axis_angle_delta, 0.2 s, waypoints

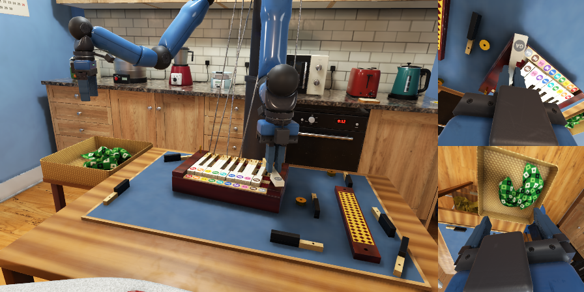R 622 -159 227, 0 0 -100, -50 -87 0, 94. L 352 491 112, 1 1 -100, 84 -54 0, 13. Base. Camera 886 913 401, -60 -73 -33, -78 63 3

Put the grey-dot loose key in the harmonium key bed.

right position: 0.0 0.0 0.0; rotation: -0.21 -0.21 0.95 0.7
left position: -1.7 -2.2 -0.1; rotation: -0.02 0.02 -1.00 18.5; gripper: 0.7
base: 0.0 0.0 0.0
